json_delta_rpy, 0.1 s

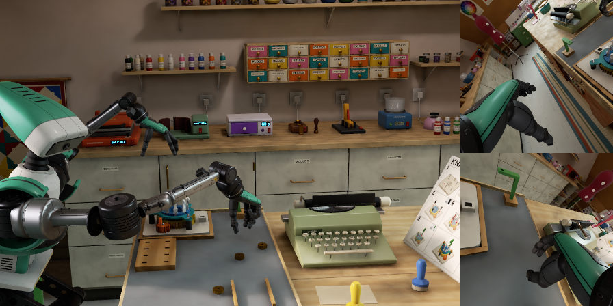R 679 -38 73, -2 2 -100, 70 71 0, 37, tips 15 21 124, 23 73 125, 6 74 125, -10 41 66, -21 39 59. L 418 431 200, 0 -1 -100, -100 0 0, 96, tips 15 12 123, 21 -106 124, 4 -106 125, -13 -107 122, -28 -104 102. Base. Camera 527 -1713 701, 7 97 -23, 100 -8 -2

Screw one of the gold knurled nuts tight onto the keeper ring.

{"right": {"position": {"x": 16.6, "y": -11.5, "z": -3.7}, "rotation": {"roll": -0.5, "pitch": -0.5, "yaw": 1.2}}}
